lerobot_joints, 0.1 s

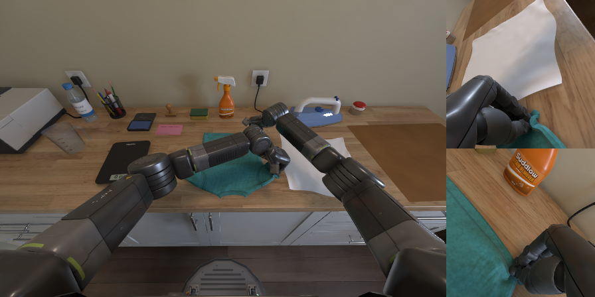R joints 59 20 -54 59 43 -57 16, 656 -145 925, 0 0 -100, 96 26 0, 0, tips 13 49 122, 22 47 125, 3 47 124, -13 47 122, -28 49 110. L joints 63 -5 -78 66 64 -55 -9, 444 -206 926, 0 0 -100, -26 97 0, 0, tips 14 -44 125, 22 -52 126, 5 -50 125, -13 -47 122, -27 -49 109. Torso joints 389. Base. Head 0 48. Camera 71 -1 1480, 67 0 -74, 0 -100 0
{"right_j1.pos": 58.8, "right_j2.pos": 19.7, "right_j3.pos": -54.4, "right_j4.pos": 58.7, "right_j5.pos": 43.4, "right_j6.pos": -56.8, "right_j7.pos": 16.0, "right_grip.pos": 0, "right_thumb_x.pos": 13.4, "right_thumb_y.pos": 49.2, "right_thumb_z.pos": 122.1, "right_index_x.pos": 21.7, "right_index_y.pos": 47.3, "right_index_z.pos": 124.6, "right_middle_x.pos": 3.5, "right_middle_y.pos": 46.7, "right_middle_z.pos": 124.1, "right_ring_x.pos": -12.9, "right_ring_y.pos": 46.8, "right_ring_z.pos": 121.9, "right_little_x.pos": -27.7, "right_little_y.pos": 48.8, "right_little_z.pos": 109.6, "left_j1.pos": 62.5, "left_j2.pos": -5.2, "left_j3.pos": -77.6, "left_j4.pos": 66.1, "left_j5.pos": 64.3, "left_j6.pos": -54.5, "left_j7.pos": -8.7, "left_grip.pos": 0, "left_thumb_x.pos": 14.0, "left_thumb_y.pos": -43.6, "left_thumb_z.pos": 124.7, "left_index_x.pos": 22.0, "left_index_y.pos": -52.4, "left_index_z.pos": 126.3, "left_middle_x.pos": 4.5, "left_middle_y.pos": -50.1, "left_middle_z.pos": 125.3, "left_ring_x.pos": -12.7, "left_ring_y.pos": -47.0, "left_ring_z.pos": 121.7, "left_little_x.pos": -27.1, "left_little_y.pos": -48.6, "left_little_z.pos": 108.8, "t1.pos": 389.1, "forward.pos": 0.0, "left.pos": 0.0, "turn_left.pos": 0.0, "pan.pos": -0.1, "tilt.pos": 47.9}

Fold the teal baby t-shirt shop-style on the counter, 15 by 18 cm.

{"right_j1.pos": 58.5, "right_j2.pos": 19.5, "right_j3.pos": -54.5, "right_j4.pos": 58.1, "right_j5.pos": 43.4, "right_j6.pos": -56.4, "right_j7.pos": 15.8, "right_grip.pos": 0, "right_thumb_x.pos": 22.3, "right_thumb_y.pos": 89.5, "right_thumb_z.pos": 91.9, "right_index_x.pos": 17.5, "right_index_y.pos": 20.1, "right_index_z.pos": 107.9, "right_middle_x.pos": 5.7, "right_middle_y.pos": 33.7, "right_middle_z.pos": 116.9, "right_ring_x.pos": -12.9, "right_ring_y.pos": 46.8, "right_ring_z.pos": 121.9, "right_little_x.pos": -27.5, "right_little_y.pos": 49.6, "right_little_z.pos": 109.6, "left_j1.pos": 62.2, "left_j2.pos": -5.3, "left_j3.pos": -77.7, "left_j4.pos": 65.7, "left_j5.pos": 64.3, "left_j6.pos": -54.4, "left_j7.pos": -9.0, "left_grip.pos": 0, "left_thumb_x.pos": 23.3, "left_thumb_y.pos": -93.0, "left_thumb_z.pos": 89.8, "left_index_x.pos": 17.2, "left_index_y.pos": -21.6, "left_index_z.pos": 109.0, "left_middle_x.pos": 5.0, "left_middle_y.pos": -35.4, "left_middle_z.pos": 117.0, "left_ring_x.pos": -12.6, "left_ring_y.pos": -47.5, "left_ring_z.pos": 121.6, "left_little_x.pos": -27.1, "left_little_y.pos": -49.5, "left_little_z.pos": 109.6, "t1.pos": 388.9, "forward.pos": 0.0, "left.pos": -0.1, "turn_left.pos": 0.0, "pan.pos": -0.3, "tilt.pos": 47.8}
